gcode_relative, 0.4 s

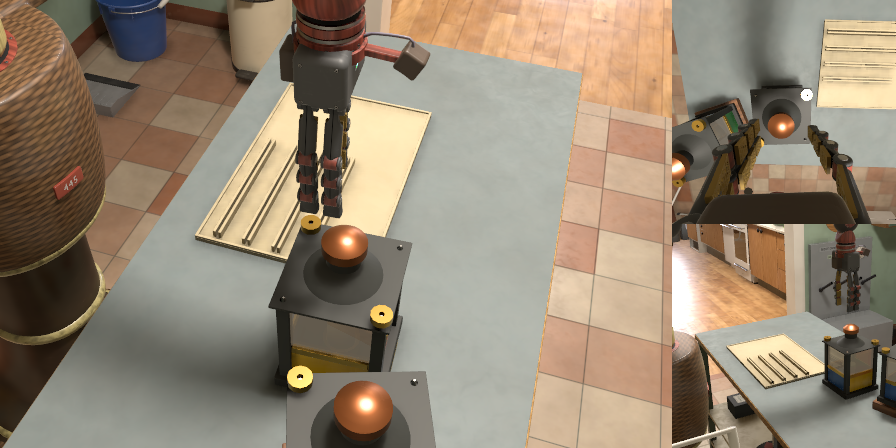R 698 -36 328, 2 0 -100, -25 97 0, 68. Base. Camera 977 -569 881, -31 62 -72, 88 47 2

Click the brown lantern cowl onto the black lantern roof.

G91 G1 X-78.0 Y4.1 Z38.8 A0.0 B0.0 C0.0 S122.3
